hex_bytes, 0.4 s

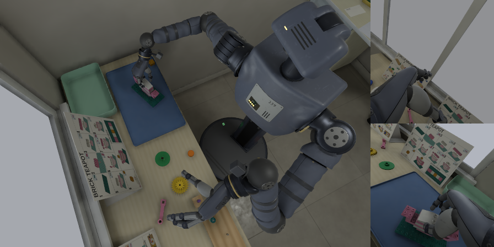R -208 1026 624, 18 97 -17, -69 1 -72, 21, tips 16 22 124, 16 71 125, 6 45 62, -10 43 56, -22 41 51. L -18 618 31, -84 48 27, 29 -4 96, 96, tips 15 12 123, 21 -106 124, 4 -106 125, -13 -107 122, -28 -104 102. Base. Camera 1160, 0 93 36, 100 0 0

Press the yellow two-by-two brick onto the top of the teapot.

7BC72468E7318CEAA3BEB7FF7F08007FA81E8008007EE87E8027E884B7FC7F584A800800800800800800000800800800800800800800800800800800800800800800800800800
